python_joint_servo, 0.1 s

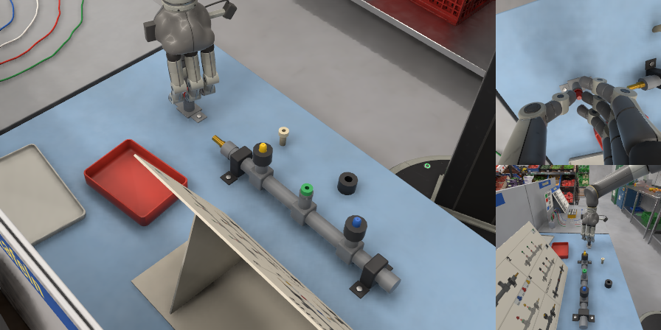R joints 65 68 15 52 -32 73 -124, 456 -611 61, 5 6 -100, 64 76 7, 8, tips 0 -16 175, 30 10 176, 0 15 178, -30 9 177. Torso joints 856. Camera 1212 -143 865, -60 -27 -76, -43 90 3
arm.servo_j([1.140, 1.186, 0.264, 0.915, -0.552, 1.276, -2.168])
arm.gripper.move(0.008)
arm.move_thumb(0.000, -0.016, 0.175)
arm.move_index(0.030, 0.010, 0.176)
arm.move_middle(0.000, 0.015, 0.178)
arm.move_ring(-0.030, 0.009, 0.177)
torso.move(0.856)

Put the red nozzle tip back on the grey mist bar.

arm.servo_j([1.136, 1.153, 0.264, 0.931, -0.554, 1.301, -2.175])
arm.gripper.move(0.000)
arm.move_thumb(0.000, -0.012, 0.173)
arm.move_middle(0.000, 0.009, 0.176)
arm.move_ring(-0.030, 0.009, 0.176)
